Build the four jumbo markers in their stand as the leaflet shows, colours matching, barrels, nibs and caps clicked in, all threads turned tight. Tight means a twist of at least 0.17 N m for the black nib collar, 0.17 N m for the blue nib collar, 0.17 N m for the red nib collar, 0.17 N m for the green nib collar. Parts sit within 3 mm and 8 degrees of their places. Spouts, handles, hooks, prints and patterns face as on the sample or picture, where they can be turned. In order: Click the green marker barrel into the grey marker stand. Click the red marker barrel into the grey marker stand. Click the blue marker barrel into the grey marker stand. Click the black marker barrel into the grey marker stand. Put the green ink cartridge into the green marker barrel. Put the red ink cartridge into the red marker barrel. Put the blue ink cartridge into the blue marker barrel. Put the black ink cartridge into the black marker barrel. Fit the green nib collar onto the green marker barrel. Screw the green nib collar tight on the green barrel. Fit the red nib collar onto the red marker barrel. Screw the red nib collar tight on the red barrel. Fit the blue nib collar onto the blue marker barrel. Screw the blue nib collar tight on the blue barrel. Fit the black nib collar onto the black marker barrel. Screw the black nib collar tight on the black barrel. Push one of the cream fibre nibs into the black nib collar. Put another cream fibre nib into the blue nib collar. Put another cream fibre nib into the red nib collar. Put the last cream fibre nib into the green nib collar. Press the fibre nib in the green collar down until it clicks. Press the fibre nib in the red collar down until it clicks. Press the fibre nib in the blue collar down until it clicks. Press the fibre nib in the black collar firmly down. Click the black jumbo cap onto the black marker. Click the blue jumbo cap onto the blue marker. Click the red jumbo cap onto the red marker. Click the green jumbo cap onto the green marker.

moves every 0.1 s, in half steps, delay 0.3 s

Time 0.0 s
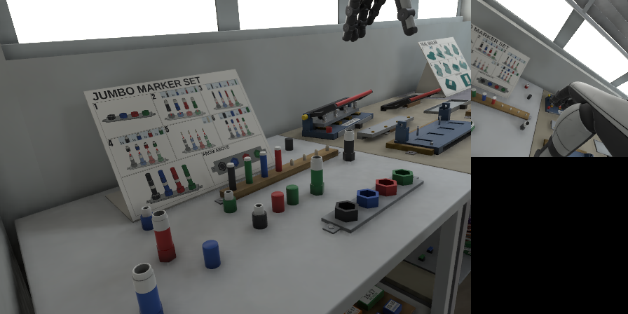C518 R579498439500600500458500591136t521485675i530648677m506649678r482650673l460647646e606468314

hold
B495497500
B484491500
B471483500
R506496495 B462477500
B460476501
B465479501
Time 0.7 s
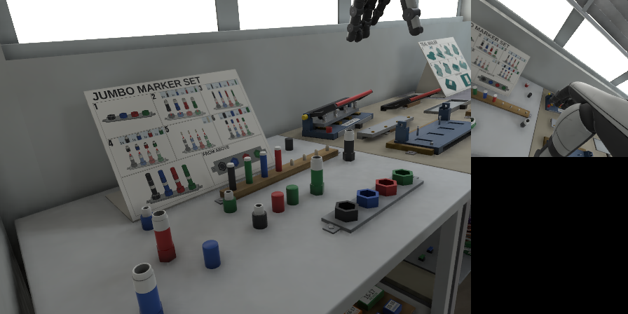C518 R583498437501600500458500591136t521485675i530648677m506649678r482650673l460647646e609468312

B478487500
hold
hold
R496502502500500500500 B500500500
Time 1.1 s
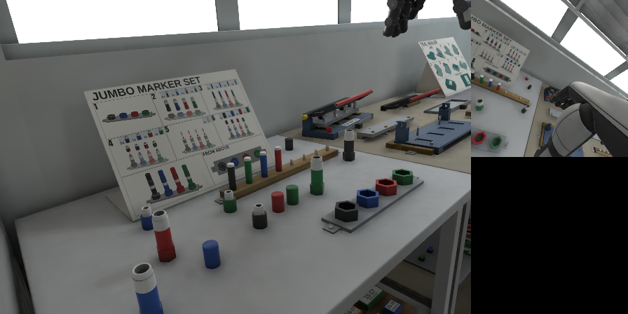C518 R600498424500600501458499591136t521484675i530648677m506649678r482650673l460647646e626468300

R500494500e500494500
R504478498e500482500
R501472498e500472500
R500476500e500474500
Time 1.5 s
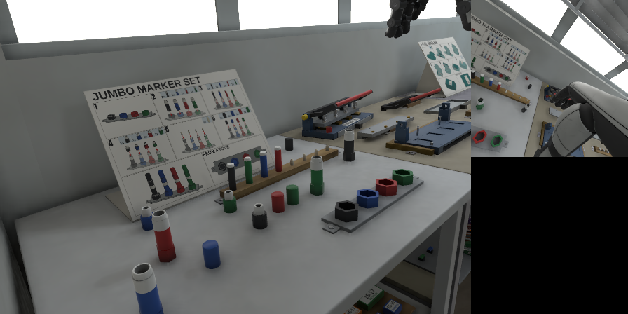C518 R599498425500600500458499591136t521484675i530648677m506649678r482650673l460647646e626468300

hold
hold
R501500498
hold
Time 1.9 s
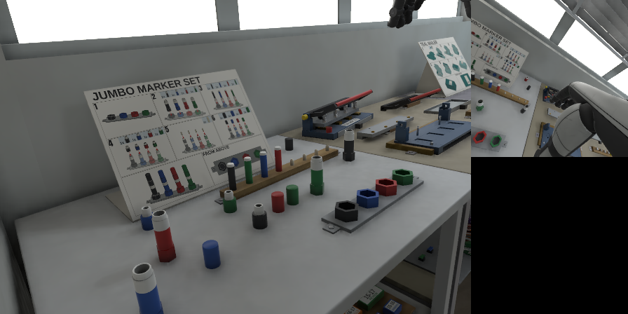C518 R600493425499600501458499591136t521484675i530648677m506649678r482650673l460647646e627463300

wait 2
Rr500498500
Ri502500500m501500500r500472500l501489505
Ri503500500m502500500r501427480l505450508
Ri503500500m503500500r503416438l510416479
Rr503448428l509428439
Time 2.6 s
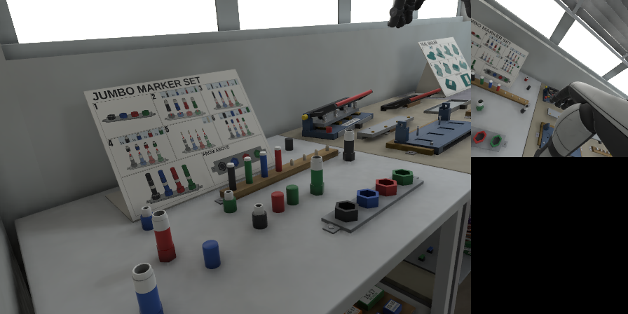C518 R600493425499600501458499591136t521485675i530648677m506649678r482647673l460646646e627463300

Rr502485455l508470440
Rl500499467
Rr501500497l500501489
R498500499t500502501i500494501m500497500r500501494l500500494
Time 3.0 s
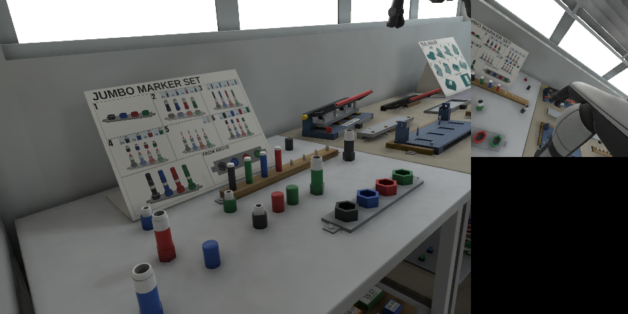C518 R600493425499600501458499591136t521484675i533648677m509649678r485557604l471554606e627463299

R490506497t500508501i500489501m500492500
R478516493t500513501i500487500m500488500
R457532487500498500500t500513501i500489500m500488500
R436548482500494500500i500489500m500488500
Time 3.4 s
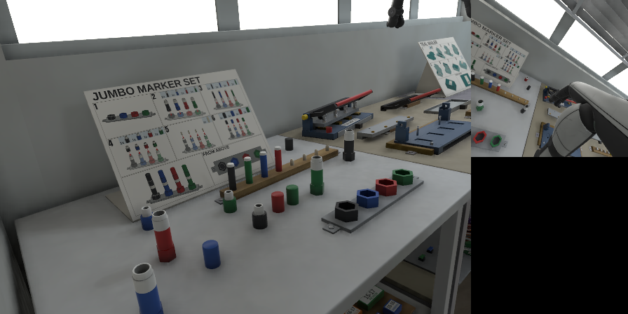C518 R599493425499600501458499591136t521485675i533643678m509647678r486557595l470556585e627463299

R418560476500492500500i500488500m500488500
R409566474500492500500i500488500m500488500
R405570473500492500500t500502498i500488500m500488500
R402572474502492501500t500509499i500488500m500488500
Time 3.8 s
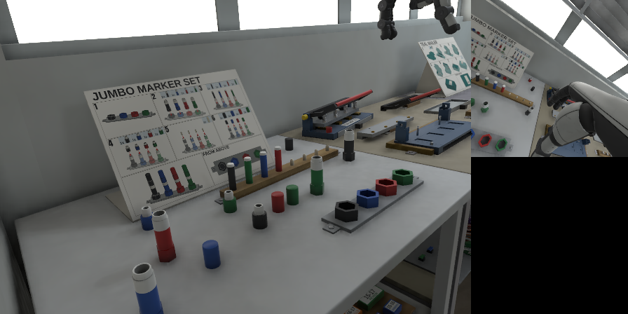C518 R588502422500600500455500590106t522501679i533627678m509631678r486557594l470556585e629464296

R403572472500490503500t500511500i500488500m500488500
R405572473500490503500t500512500i500488500m500488500
R405574473500492503500t500512500i500489500m500488500
R406572474500492503500t500512500i500495500m500490500
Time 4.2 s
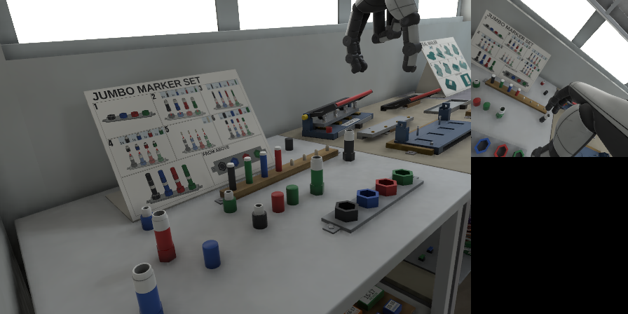C518 R569516417501600500451500587088t522505677i533613678m509616678r486557594l470556585e631464297

R417568477500492503500t500511500i500497500m500495500
R434560481t500511500m500497500
R457544487500498503500t500511500
R478528493500498503500t500507499i500496499m500495499r500500498l501500499
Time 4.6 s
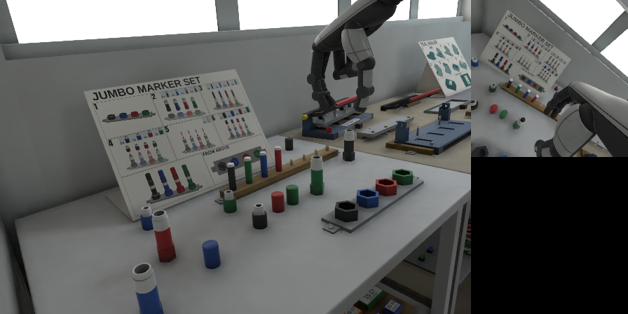C518 R546534411501600500444501583056t522522677i533599678m509600678r486557594l470556585e629463304

R492516497t500501500i501500500m501500500r500500499l501500500
R498510499t500502500i501500500m501500500
R502506501t499501500i500502500m500502500r500500501
R503506500
